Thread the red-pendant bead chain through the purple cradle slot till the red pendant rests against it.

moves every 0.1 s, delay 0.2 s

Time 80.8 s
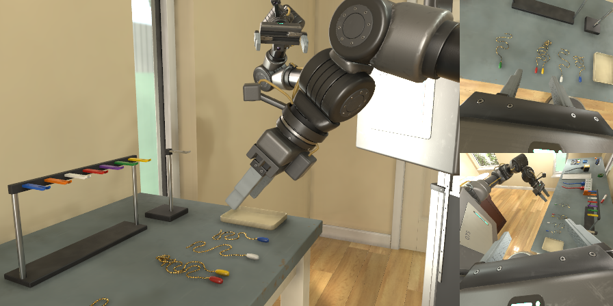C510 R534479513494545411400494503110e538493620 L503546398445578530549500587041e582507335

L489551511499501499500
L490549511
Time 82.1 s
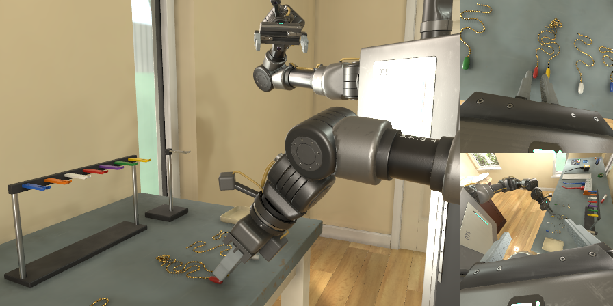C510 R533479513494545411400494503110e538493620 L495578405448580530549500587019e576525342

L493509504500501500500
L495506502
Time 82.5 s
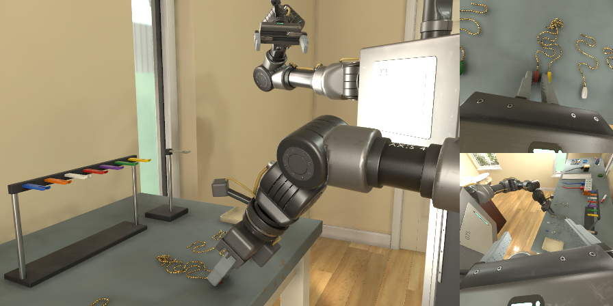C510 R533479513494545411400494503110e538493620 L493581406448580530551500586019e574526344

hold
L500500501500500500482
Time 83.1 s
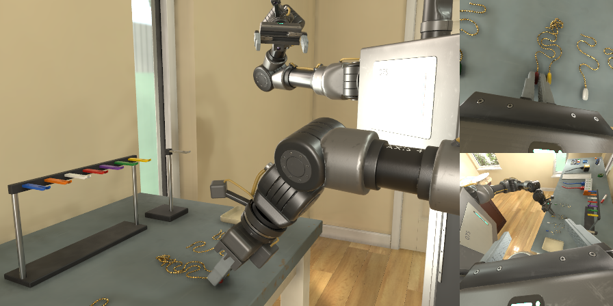C510 R534479513494545411400494503110e538493620 L492581407448580530550500586009e574527344

L500495500501499499500
L499487501503497499500
L496476504505493497500
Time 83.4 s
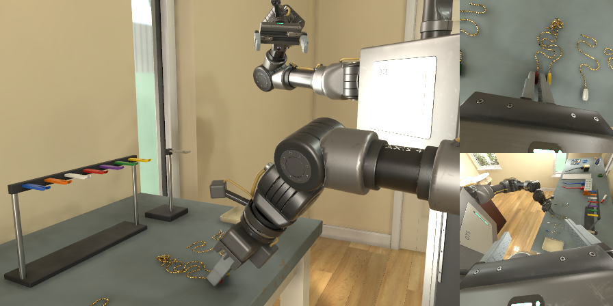C510 R534479512494545411400494503110e538493620 L492581406448580530550500586008e574526344

L494468506507489496500
L492465508509487495500
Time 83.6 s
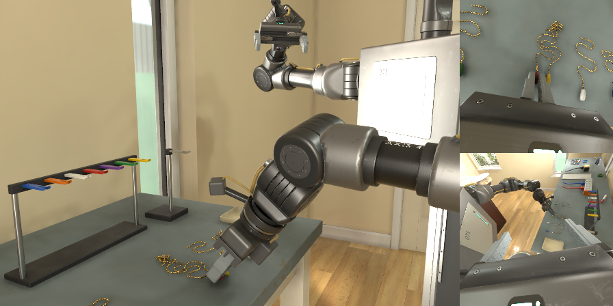C510 R533479512494545411400494503110e538493620 L492579407448580531549498587008e574526344

L491467508509486494500
L491468508509485494500
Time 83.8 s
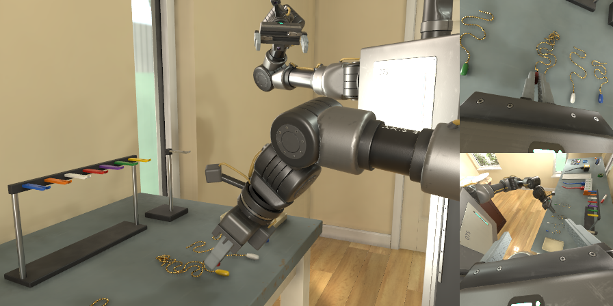C510 R533479512494545411400494503110e538493619 L490571408448579531540491591008e570521345

L491468509509484494500
L491469509510484495500e486476508
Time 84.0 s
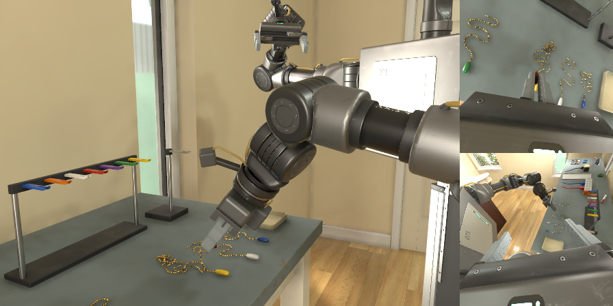C510 R534479512494545411400494503110e538493619 L489564410448580531529482594008e567517347

L491468509510485495500e488470506
L492468508510485495500e490469505
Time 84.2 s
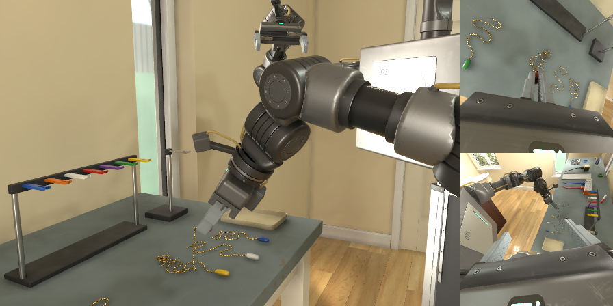C510 R533479512494545411400494503110e538493619 L487559411448580530520477595008e565515348

L492468508509485494500e489468507
L491468508509485494500e490467509
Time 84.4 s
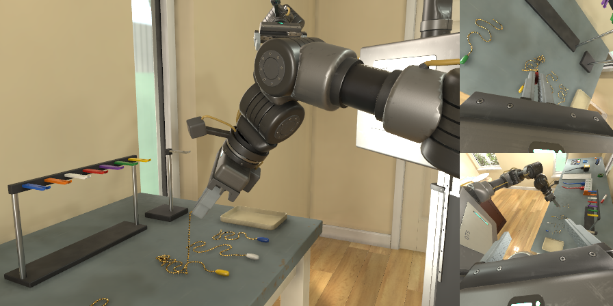C510 R533479512494545411400494503110e538493620 L485551414447579530506468594008e561506350

L491468508510485494500e491466510
L491468509510485495500e494469508
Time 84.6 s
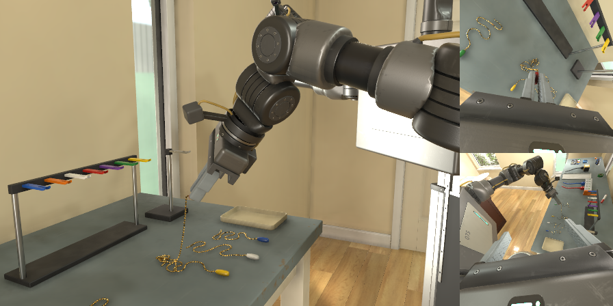C510 R534479512494545411400494503110e538493619 L483544415447579530494461592008e559499352

L492469508509485495500e494470510
L492468509509485495500e493473512
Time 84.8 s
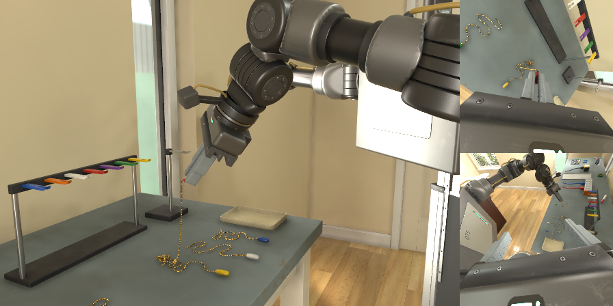C510 R533479512494545411400494503110e538493620 L481539417447580530485456589008e558495353

L491468508510484495500e494472513
L491468509510484495500e496470513
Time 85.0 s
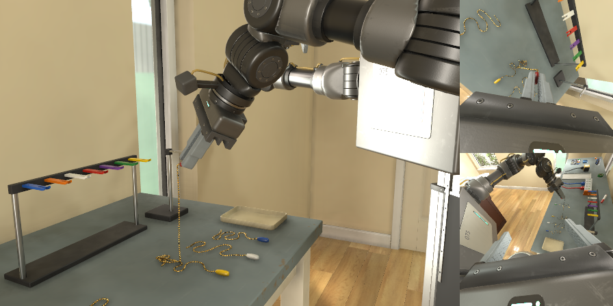C510 R534479512494545411400494503110e538493620 L479531419447579529471450582008e556486356

L491468508510485495500e497469514
L492468509509485495500e498469515
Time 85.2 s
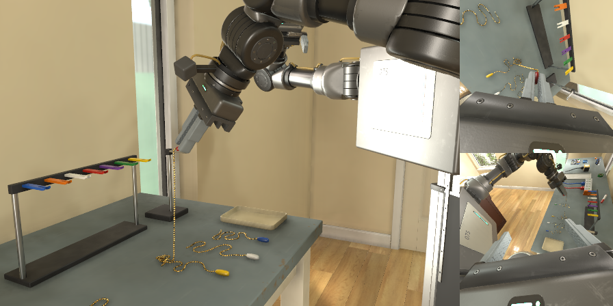C510 R533479512494545411400494503110e538493620 L477524421446579529460446574008e555480359

L491468508510485495500e498470516
L491468508510485495500e499471517
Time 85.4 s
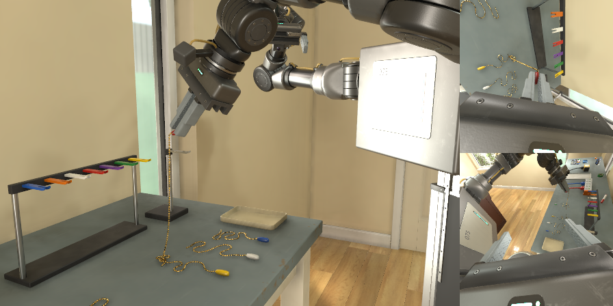C510 R533479513494545411400494503110e538493620 L476519422446579529452443567008e555477360

L492470508509486495500e500473517
L494476507507489497500e500478514
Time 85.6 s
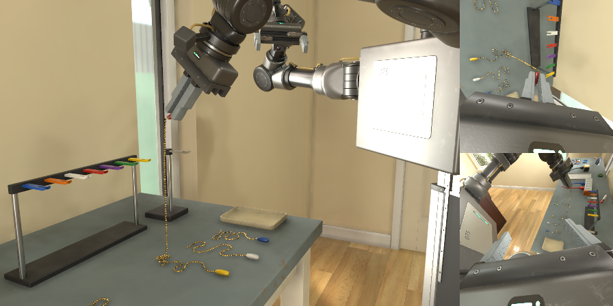C510 R534479513494545411400494503110e538493620 L474510424446579529441440554008e555468366

L496483505505492498500e501485510
L498492501e501492505
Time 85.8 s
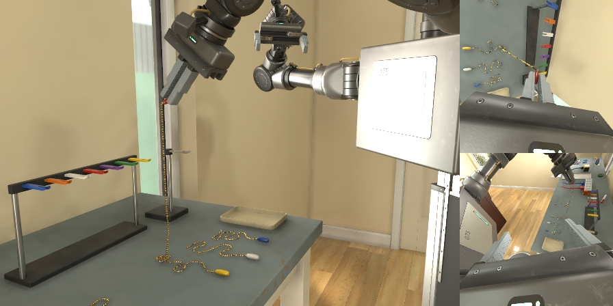C510 R533479513494545411400494503110e538493620 L472506425446579528435439546008e555465367

hold
L500500499500500500500
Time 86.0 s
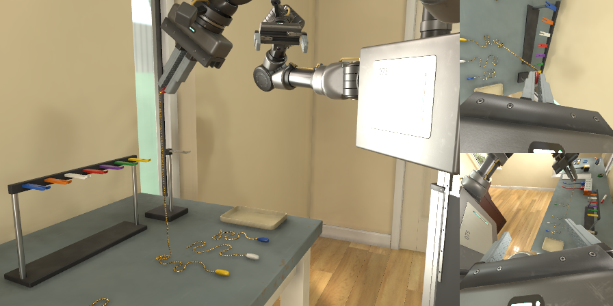C510 R534479513494545411400494503110e538493620 L471501427446579528431439539008e555461370

hold
L500500500
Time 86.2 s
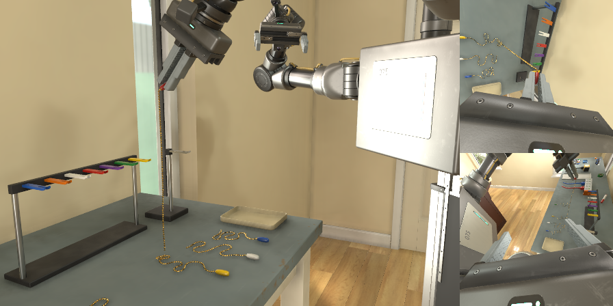C510 R533479512494545411400494503110e538493620 L471501427446579528431439539008e555460370

hold
hold
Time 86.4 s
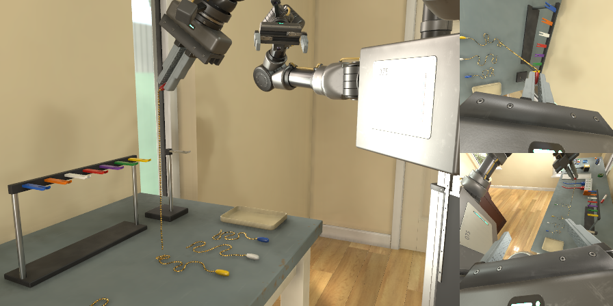C510 R533479512494545411400494503110e538493620 L471501427446579528431439539008e555460370

hold
hold
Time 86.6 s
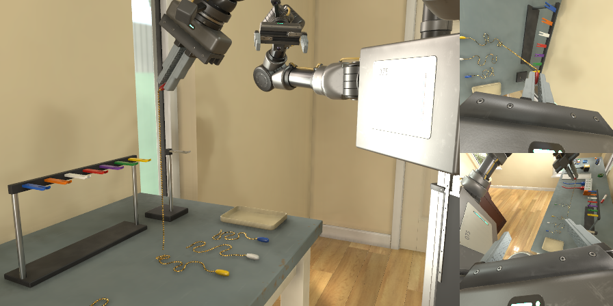C510 R533479513494545411400494503110e538493620 L471501427446579528431439539008e555460370

hold
hold
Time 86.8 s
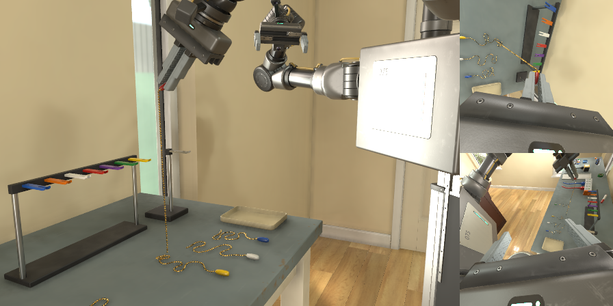C510 R533479513494545411400494503110e538493620 L471501427446579528431439539008e555460370

hold
hold
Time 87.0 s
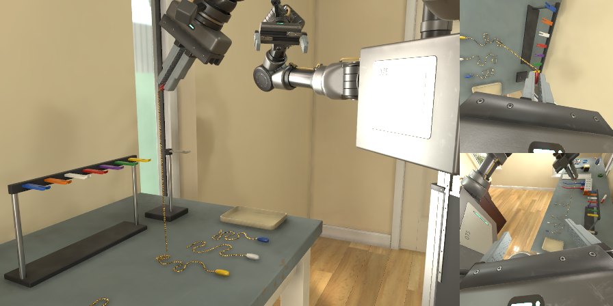C510 R533479513494545411400494503110e538493620 L471501427446579528431439539008e555460370

hold
hold
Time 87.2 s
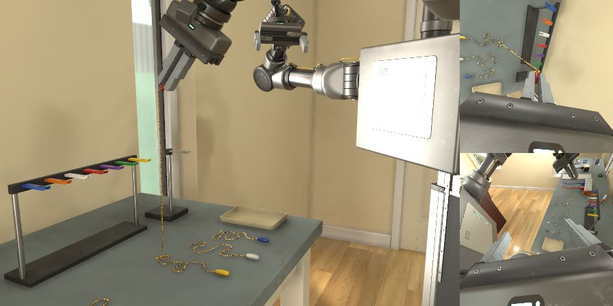C510 R533479513494545411400494503110e538493620 L471501427446579528431439539008e555460370

hold
hold
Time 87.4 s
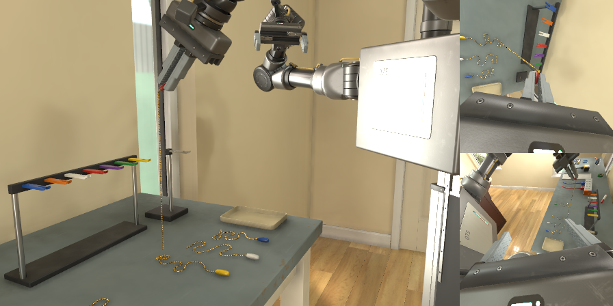C510 R533479513494545411400494503110e538493620 L471501427446579528431439539008e555460370

hold
hold
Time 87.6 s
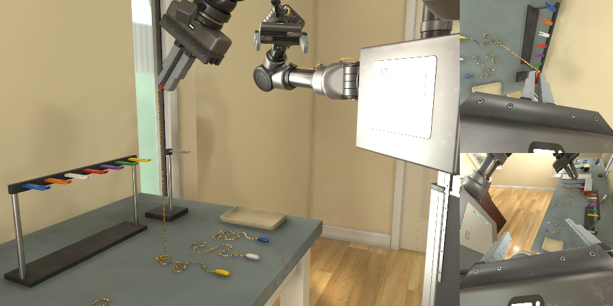C510 R533479513494545411400494503110e538493620 L471501427446579528431439539008e555460370

hold
hold
